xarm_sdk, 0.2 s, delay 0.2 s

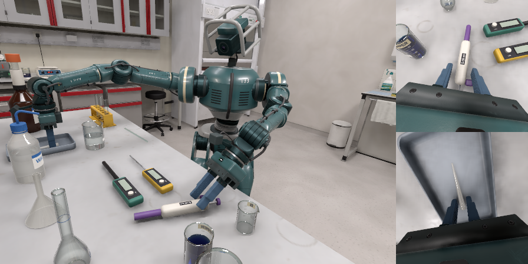R 455 -661 20, -1 0 -100, -75 -66 0, 21. L 708 -89 32, 40 -60 -70, -90 -38 -19, 44. Camera 1151 -69 372, -93 -7 -35, -9 99 5
right.set_servo_cartesian([455.4, -661.0, 20.1, 179.8, 0.3, -48.7])
right.set_gripper_position(161)
left.set_servo_cartesian([708.5, -88.7, 32.0, -164.9, -43.8, -77.6])
left.set_gripper_position(342)

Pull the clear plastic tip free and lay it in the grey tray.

right.set_servo_cartesian([453.1, -658.4, 58.0, 179.8, 0.3, -48.7])
left.set_servo_cartesian([701.9, -79.2, 69.2, -164.9, -43.8, -77.6])
